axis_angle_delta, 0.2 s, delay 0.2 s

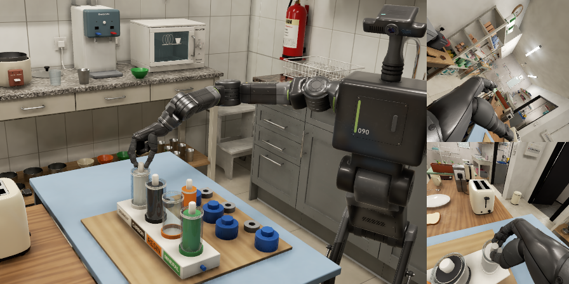R 519 -596 1015, 43 15 -89, 40 -92 3, 15, tips 14 29 125, 24 59 126, 6 59 125, -10 43 56, -22 42 51. L 517 218 1237, 31 -94 16, -94 -33 -5, 96, tips 15 12 123, 21 -106 124, 4 -106 125, -13 -107 122, -28 -104 102. Base. Camera 1593 293 1610, -81 -47 -35, -52 85 4

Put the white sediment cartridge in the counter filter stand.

right position: -0.1 0.3 1.7; rotation: 0.41 0.91 0.00 0.1; gripper: 3.9; thumb: 0.1 -1.3 0.0; index: 0.0 1.6 -0.1; middle: 0.0 1.6 0.0; ring: 0.0 -0.3 0.4; little: 0.0 -0.1 0.3
left position: 0.0 0.0 0.0; rotation: -0.78 -0.62 0.05 0.1
base: 0.0 0.0 0.0
